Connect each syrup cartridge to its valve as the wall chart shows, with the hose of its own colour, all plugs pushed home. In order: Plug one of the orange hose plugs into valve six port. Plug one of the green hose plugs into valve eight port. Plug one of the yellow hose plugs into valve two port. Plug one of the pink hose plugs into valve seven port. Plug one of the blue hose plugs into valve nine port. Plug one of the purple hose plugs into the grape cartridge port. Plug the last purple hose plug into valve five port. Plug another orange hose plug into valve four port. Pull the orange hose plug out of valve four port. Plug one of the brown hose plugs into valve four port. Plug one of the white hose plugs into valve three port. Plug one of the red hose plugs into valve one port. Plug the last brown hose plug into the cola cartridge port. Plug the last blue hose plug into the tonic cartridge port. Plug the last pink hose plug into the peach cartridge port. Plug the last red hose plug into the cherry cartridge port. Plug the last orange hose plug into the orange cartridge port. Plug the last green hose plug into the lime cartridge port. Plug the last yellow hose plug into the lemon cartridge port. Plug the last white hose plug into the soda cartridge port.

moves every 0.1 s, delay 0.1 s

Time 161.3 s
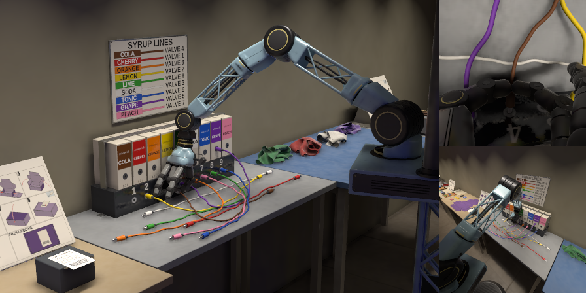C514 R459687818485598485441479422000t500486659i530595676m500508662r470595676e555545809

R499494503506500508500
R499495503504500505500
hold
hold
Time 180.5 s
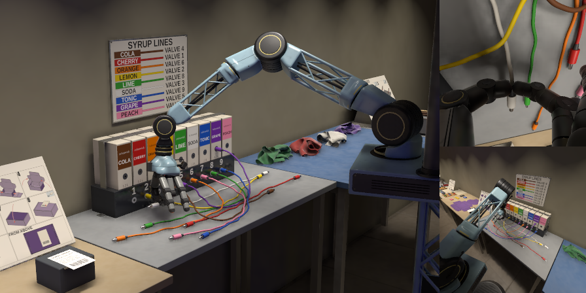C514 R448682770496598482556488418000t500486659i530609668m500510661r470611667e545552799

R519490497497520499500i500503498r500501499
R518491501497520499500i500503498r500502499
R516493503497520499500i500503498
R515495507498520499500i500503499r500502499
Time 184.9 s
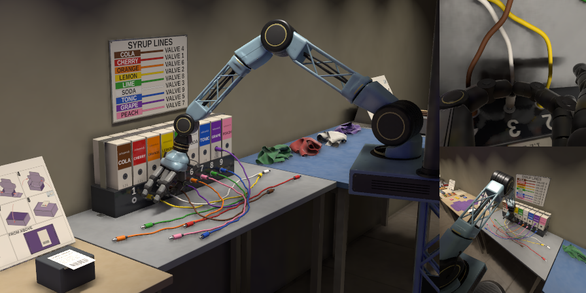C514 R450685805475597493442479421000t500487659i530604672m500509661r470604671e551540798

R499499502i500507495r500507495
R496499503i500506496r500506496
R494499505i500505497
R493499506r500503498
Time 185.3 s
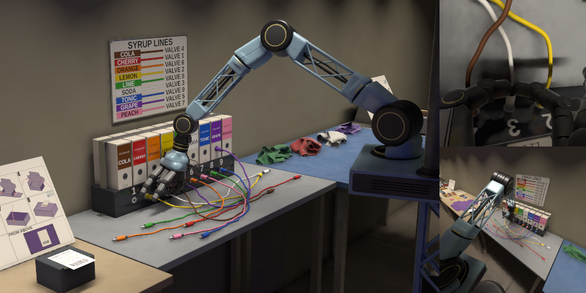C514 R450685805475597493442479421000t500487659i530614665m500509661r470614665e551540798

R494499505i500502499r500502499
R493498506
R492499507
R492499507
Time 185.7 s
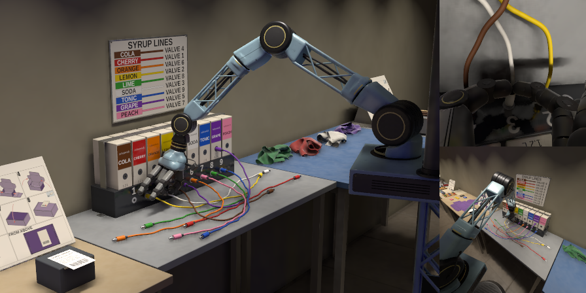C514 R448685806475597493442479421000t500486659i530617664m500510661r470617664e550541799

R493498506m500492495
R492497507t500506496m500491495
R491497508
R492498507t500507495i500499500m500490494r500499500
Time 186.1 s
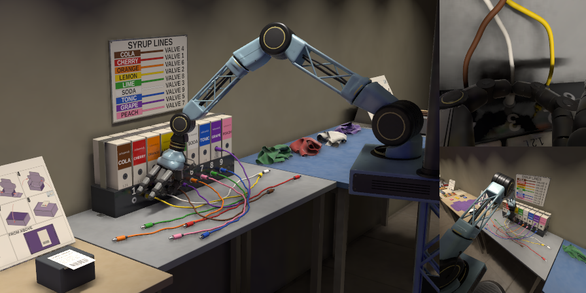C514 R447685808475597493442479421000t500486659i530617664m500509661r470617664e550542799

R492498506
Rt500508495i500497502m500488493r500498502
Rt500509495i500497503r500497502
Ri500496503m500487493r500495503
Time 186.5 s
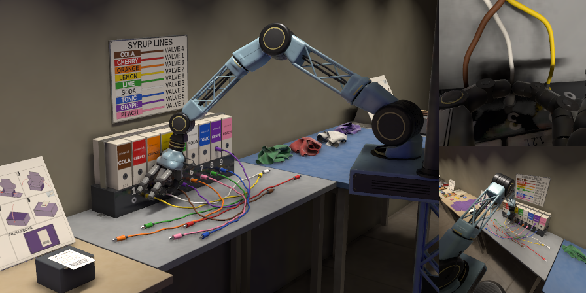C514 R447685808476597493442479421000t500486659i530615665m500509661r470616664e550543799

Rt500510494i500497502m500486492r500499501
R499501501500500500500i500501499r500499501
R499499501t500506495i500505496m500491494r500502498
R499498501t500499498i500509493m500501498r500507494
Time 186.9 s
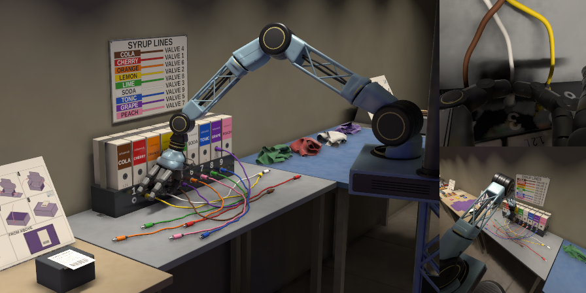C514 R447685808476597493442479421000t500486659i530613666m500509661r470613667e550542799

Rt500494499i500511491m500508499r500512490
R499498502500500501500t500494500m500510500r500510492
Rt500494500
Rt500495500m500504501
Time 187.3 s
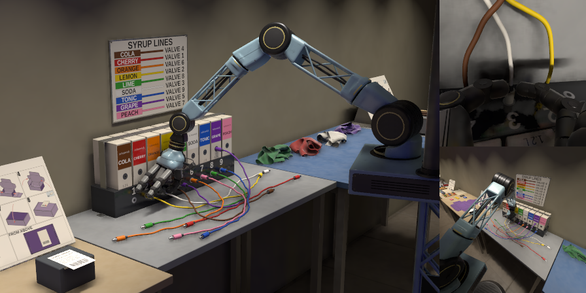C514 R447685807475597493442479421012t500482658i530624658m500517660r470623658e550542799

R500497501t500496500m500501500
R505488495t500499500
R512477489500499500500
R522473478501495500500t500501500
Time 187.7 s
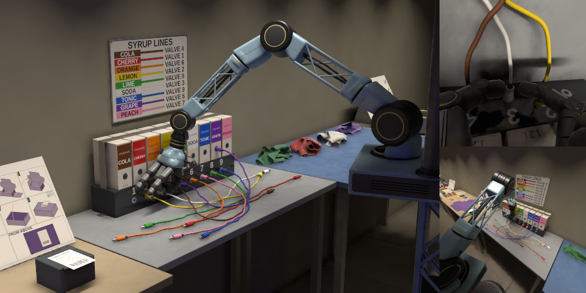C514 R448681807475597493442479421018t500478658i530624657m500519660r470624657e551540799

R528479468501489499500
R525490465501483498500
R517498468501478498500
R511503470501476498500
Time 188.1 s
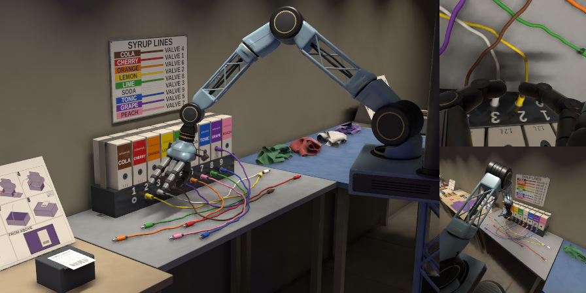C514 R458674794477597490458481411017t500479657i530624657m500519660r470624657e558529796

R509503471501475499500
R510504471501476499500
R510504472502476499500
R509504472502476499500
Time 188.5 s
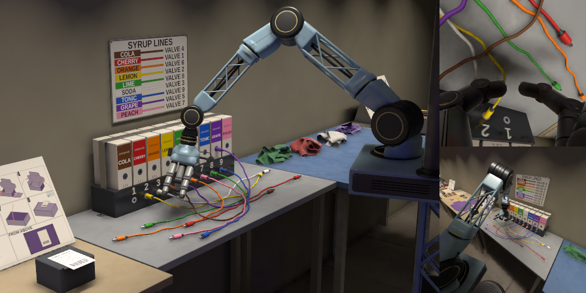C514 R462675781483598486492484402017t500479657i530624657m500519660r470624657e559529797

R508503471502476499500
R509503472502476500500
R509503472501476500500
R509503472501476500500
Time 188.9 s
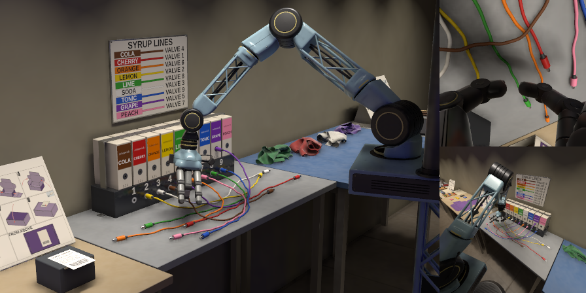C514 R466677769489598484527488405017t500479657i530624657m500519660r470624657e557531797

R509504472502476500500
R509504471502476501500
R509503472501477501500
R508503479501482501500
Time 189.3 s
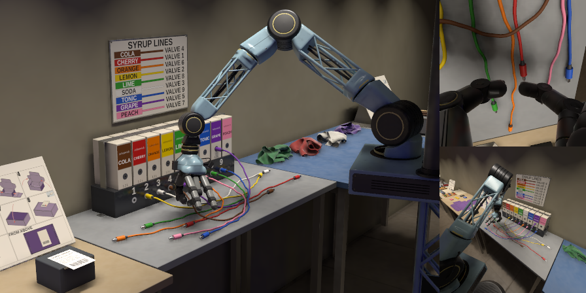C514 R470679757494599484559490420017t500479657i530624657m500519660r470624657e555533796

R505502485501487500500
R503501491501493500500
R501500497500498500500
hold
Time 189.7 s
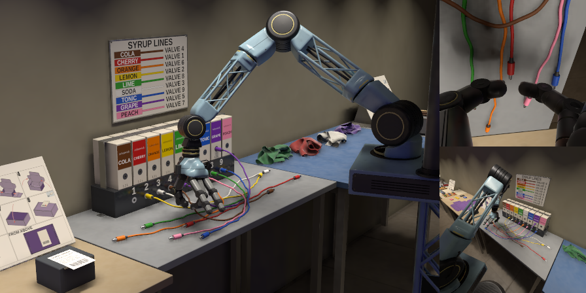C514 R472679751496599485572492431017t500479657i530624657m500519660r470624657e554534795

hold
R506510504503500499500
R511521508507499497500
R513524508509499497500
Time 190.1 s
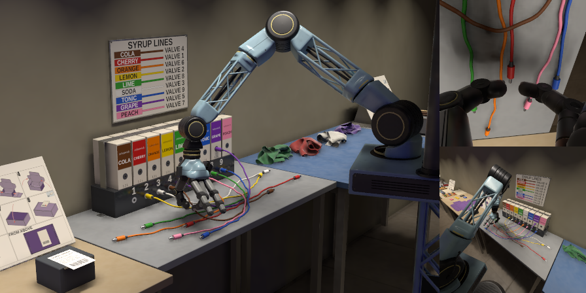C514 R474682753498599487572493431017t500479657i530624657m500519660r470624657e553534794

R511522508508500498500
R507521505505500499500
R503520502
R502513498
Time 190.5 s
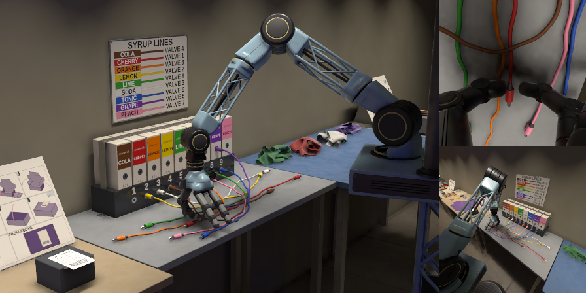C514 R477692756500600496572497431017t500479657i530624657m500519660r470624657e548535788

R504504496
R506499495
R506499495
R505500495
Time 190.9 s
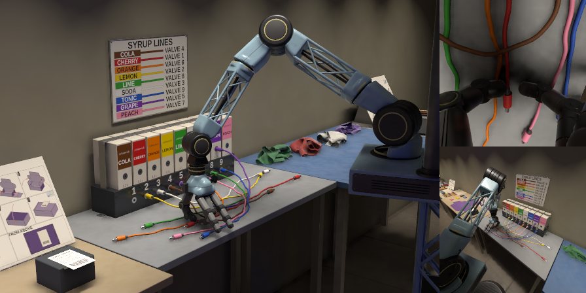C514 R479694754500600496572497431017t500479657i530624657m500519660r470624657e547536786

R505500495
R503500497
hold
hold
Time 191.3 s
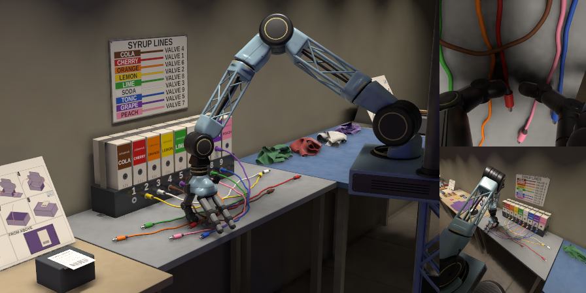C514 R481694753500600496572497431017t500479657i530624657m500519660r470624657e547535785

hold
R500500501500499499500
R499502503500497499500
R498503503500497500500
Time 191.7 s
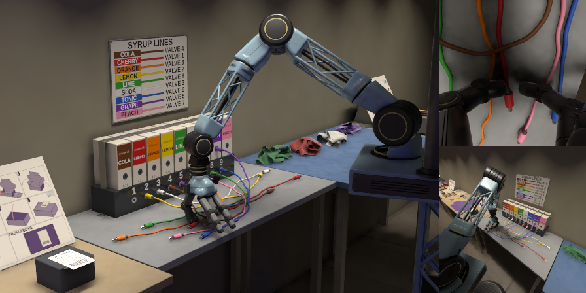C514 R481694753501600496573497432017t500479657i530624657m500519660r470624657e547536785

R499502502
R500501501
Rt500500501
Rt500502501m500497500
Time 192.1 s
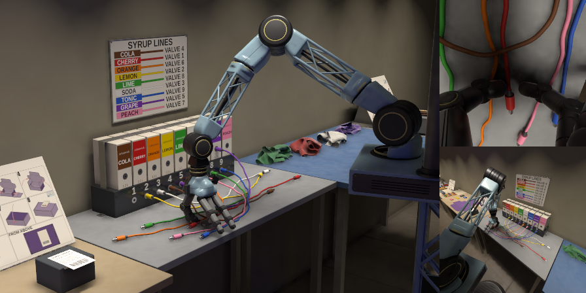C514 R480695753501600496574497433017t500479657i530624657m500519660r470624657e547537786

R500501500t500504501m500495500
Rt500504500m500495500
Rt500505500m500495500
Rm500495500
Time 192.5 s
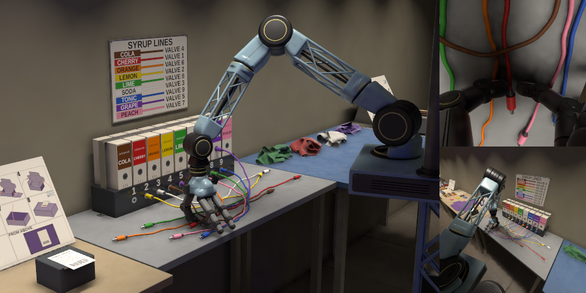C514 R480695754501600497574497433009t500482658i530624657m500514660r470624657e547537786

Rt500504500m500495500
Rt500504500m500495500
Rt500505500m500495500
Rt500500499m500494499
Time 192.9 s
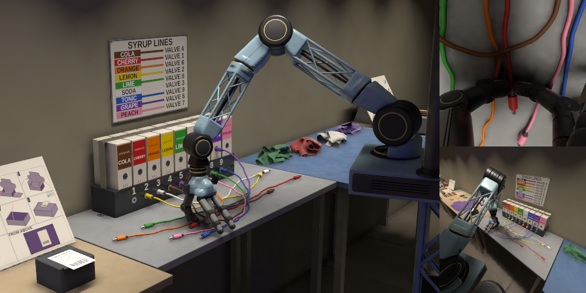C514 R480695754501600497574497433002t500485659i530624657m500510661r470624657e547537786

Rt500502498m500497498
Rt500504497i500495504m500494496r500495504
R500502500i500493506m500494496r500493506
Rt500505498i500492506r500492506
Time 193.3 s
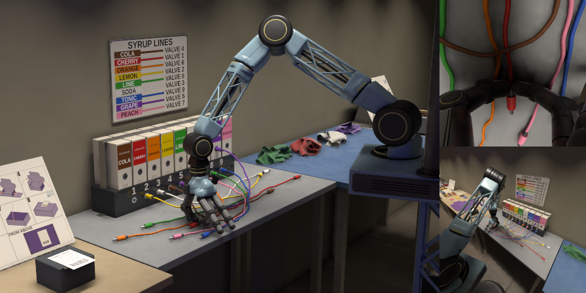C514 R480695754501600497574497433000t500485658i530622659m500508660r470622659e547537786

Ri500492506r500492506
Ri500492506r500492506
Ri500492505r500492505
Ri500492505r500492505
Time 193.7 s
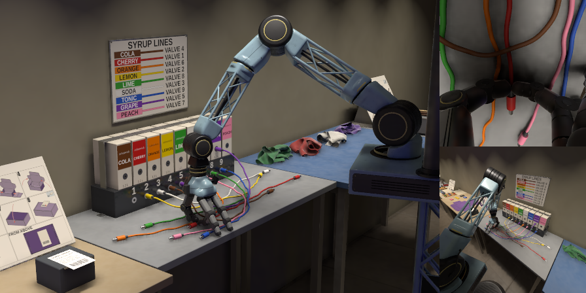C514 R480695754501600497574497433000t500485658i530613666m500508660r470612667e547537786

R500494500i500493505r500494504
R500482500i500498502r500499501
R497469501500504500500i500502499r500504498
R492459504499511500500i500504497
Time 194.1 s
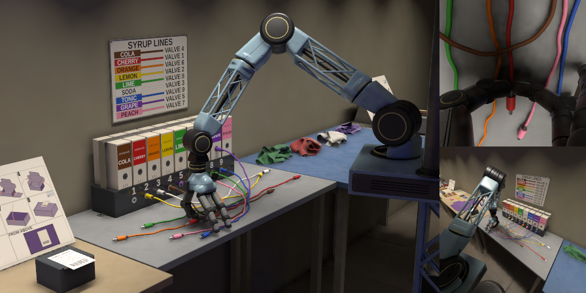C514 R480690754501600496574497433000t500486658i530608670m500508660r470607670e548535786

R485460506498517499500i500502498r500502499
R482470507497521499500
R481481508497523499500t500505498m500493497
R481487509497523500500t500505497i500499501m500493496
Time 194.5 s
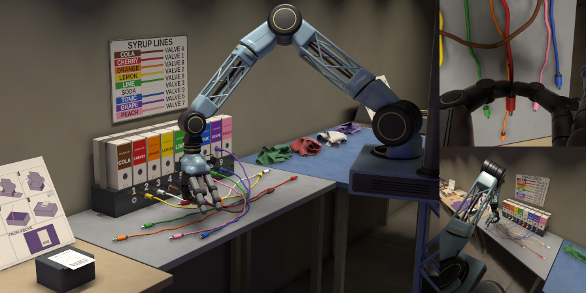C514 R474675756500600493554494416000t500486658i530610668m500508660r470611668e554528787

R481489508497523500500m500492495r500499500
R482491508497523500500t500506497i500498501m500491495
R482493507497523501500i500498501m500490495r500498501
R483496508497523502500t500507496i500498501m500490494r500498501
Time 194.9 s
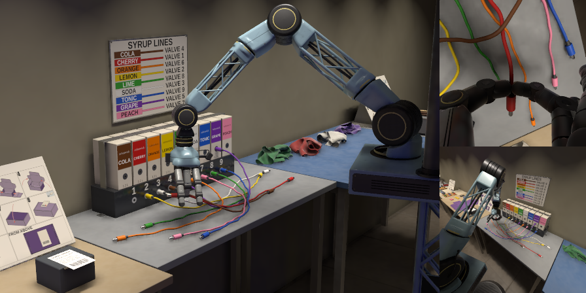C514 R466671759497599489522490403000t500486658i530608669m500508660r470609669e554527786

R482497508497523502500m500489494r500497502
R483498508497523502500t500508496i500498502m500488493r500497502
R483499507498523502500t500508495i500497502r500497502
R483501507498522502500i500496502m500487492r500497502
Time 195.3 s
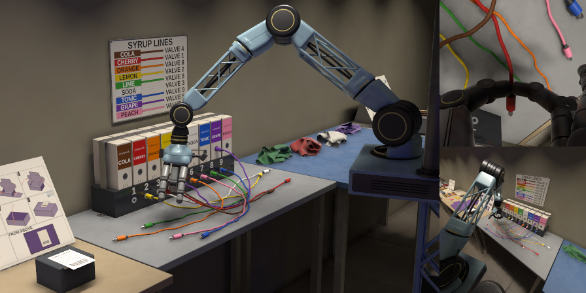C514 R458670763490599487488486402000t500486658i530607670m500508660r470606670e553528785

R482503507498522502500t500509495i500496502m500486492r500497502
R482506508498523503500i500497502m500485491r500496502
R481513508498523503500t500510494i500497502
R478525511499522503500i500496502m500484490r500496502
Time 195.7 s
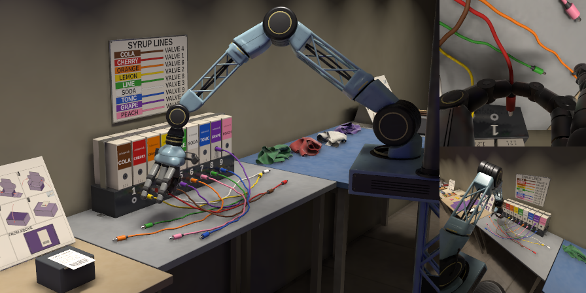C514 R450672766483598488457482412000t500487658i530603672m500508660r470602673e550529781

R477532513499518502500t500511494i500496502r500497502
R479529513500511502500t500511493i500496502m500483489r500496502
R486518511i500496502r500496502
R494508505501501501500
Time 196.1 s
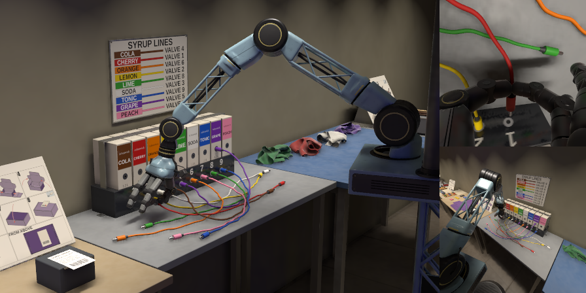C514 R441683771479597491439480424000t500487658i530598675m500507660r470598675e543538779

Rt500510494i500497501m500484490r500497501
Rt500507496i500497501m500489494r500497501
R500500500t500505497m500491495
R496500503499500499500
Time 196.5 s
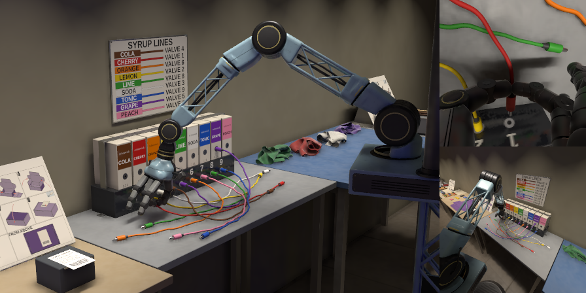C514 R440684772478597492438480424000t500487658i530594676m500508661r470594677e541540778

R489500509497499497500
R484500514495498495500i500501500r500501500
R481500516494497494500t500506496
R485500513495498495500t500507496m500489493
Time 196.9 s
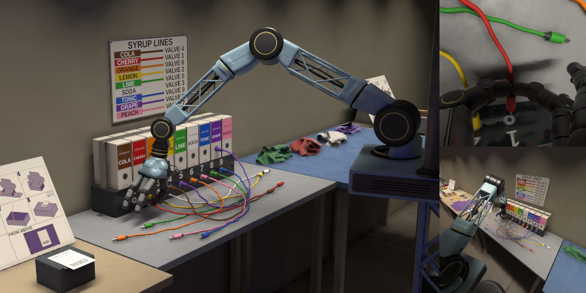C514 R435684776484598487439480424000t500486658i530594676m500508661r470595677e540545783

R492500507t500508495m500487492
Ri500499500m500488493r500499500
Rt500506497m500491495
hold
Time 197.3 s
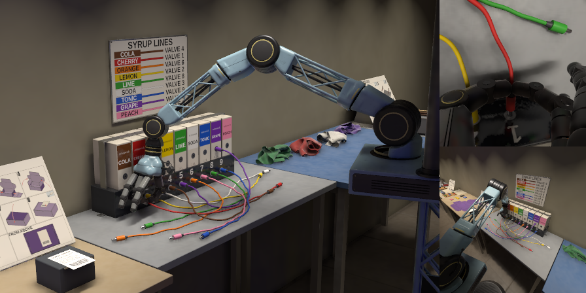C514 R433684778487598483439479423000t500487658i530594677m500508661r470594677e537553786

R499501500
R498502501
R496503502
R495504503
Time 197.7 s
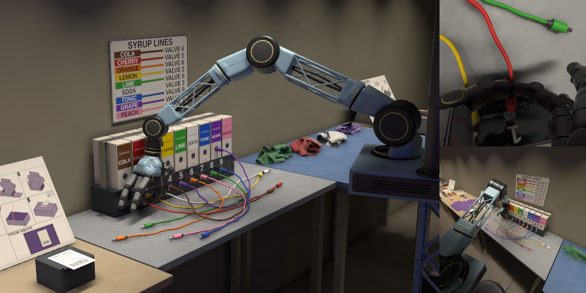C514 R432685779487598484439479423000t500486659i530594676m500508661r470594677e537553786

R496504502501500502500
R498501501504500505500
R500498501506499508500
R500497502507499509500i500501500m500490494r500501500
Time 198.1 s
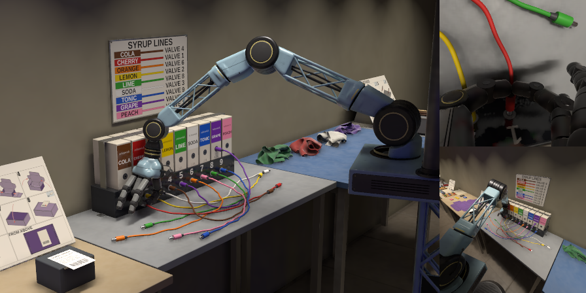C514 R430686779482598487440479423000t500486659i530594676m500508661r470594677e537553786

R500498502506500507500t500504497i500502499m500493496r500502499
Rt500504498i500507497m500494497r500507497
Ri500510495r500510495
Ri500511494r500511494
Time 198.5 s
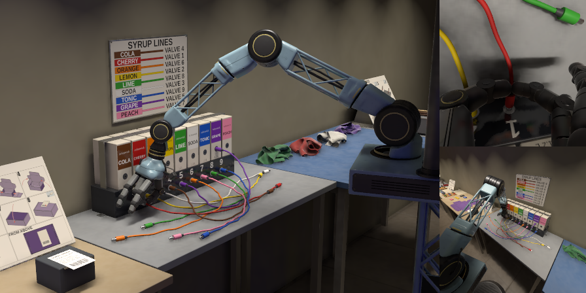C514 R430685780475597493442479421000t500486659i530598675m500508661r470598675e538547782

Ri500510494m500494496r500509494
R499499501i500509495r500509495
R497499503i500508495r500508495
R495499505i500505496r500506496
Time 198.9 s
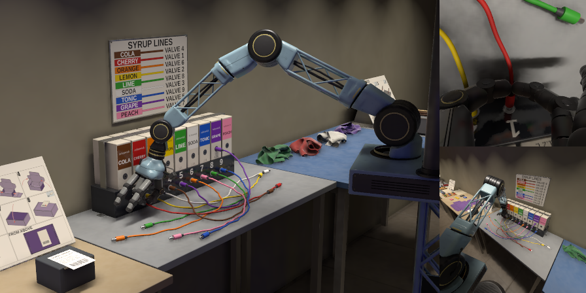C514 R430685780475597493442479421000t500486659i530611667m500508661r470611667e538547782

R493499506i500504497
R492498506r500503498
R493498505
R493498506r500501499
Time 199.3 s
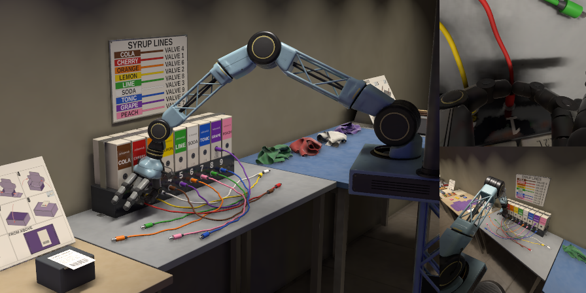C514 R428685781475597493442480421000t500486659i530616664m500509661r470616664e538549782

R493499507t500505497m500492496
R492498507t500506496i500499501m500491495r500499500
R492497506
R491497507t500507495i500498501m500489494r500498501
